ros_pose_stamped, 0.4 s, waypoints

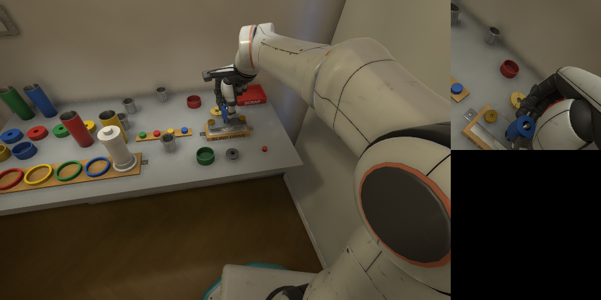R 606 216 105, 0 0 -100, 91 41 0, 28, tips 21 43 176, 34 92 178, 9 91 178, -14 61 79, -31 60 72. Base. Camera 19 165 556, 66 7 -74, 10 -100 0
pose: {position: {x: 0.6063, y: 0.2158, z: 0.1046}, orientation: {x: 0.544, y: 0.839, z: 0.002, w: 0.001}}
gripper: {position: 0.0279}
thumb: {thumb_x: 0.0213, thumb_y: 0.0427, thumb_z: 0.1765}
index: {index_x: 0.0339, index_y: 0.0924, index_z: 0.1780}
middle: {middle_x: 0.0087, middle_y: 0.0915, middle_z: 0.1776}
ring: {ring_x: -0.0141, ring_y: 0.0611, ring_z: 0.0791}
little: {little_x: -0.0312, little_y: 0.0598, little_z: 0.0719}
base: {forward: 0.0000, left: 0.0000, turn_left: 0.000}

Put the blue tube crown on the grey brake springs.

pose: {position: {x: 0.6061, y: 0.2154, z: 0.0888}, orientation: {x: 0.544, y: 0.839, z: 0.002, w: 0.001}}
gripper: {position: 0.0129}
thumb: {thumb_x: 0.0223, thumb_y: 0.0571, thumb_z: 0.1726}
index: {index_x: 0.0327, index_y: 0.0850, index_z: 0.1761}
middle: {middle_x: 0.0085, middle_y: 0.0849, middle_z: 0.1757}
ring: {ring_x: -0.0143, ring_y: 0.0615, ring_z: 0.0788}
little: {little_x: -0.0304, little_y: 0.0594, little_z: 0.0724}
base: {forward: 0.0001, left: 0.0001, turn_left: 0.000}
